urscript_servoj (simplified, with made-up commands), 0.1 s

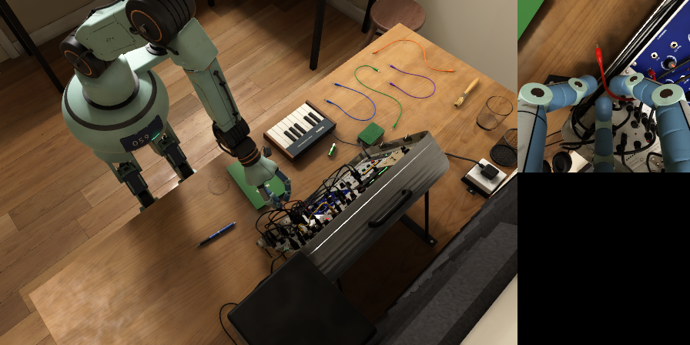R joints -19 40 120 20 -30 -12, 539 160 95, 67 8 -74, 73 13 67, 15, tips 0 -16 146, 13 8 146, -13 8 145. Torso joints 292. Base. Camera 880 -187 1099, -39 31 -87, 66 75 -3
servoj([-0.3352, 0.7032, 2.0953, 0.3404, -0.5277, -0.2094])
rq_move(228)
set_thumb([0.000, -0.016, 0.146])
set_index([0.013, 0.008, 0.146])
set_middle([-0.013, 0.008, 0.145])
set_torso([0.292])
set_base([0.000, 0.000, 0.0000])

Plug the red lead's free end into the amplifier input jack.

servoj([-0.3299, 0.7371, 2.0505, 0.3469, -0.5209, -0.2360])
rq_move(234)
set_thumb([0.000, -0.013, 0.145])
set_index([0.009, 0.005, 0.144])
set_middle([-0.009, 0.006, 0.144])
set_base([0.000, 0.000, 0.0001])
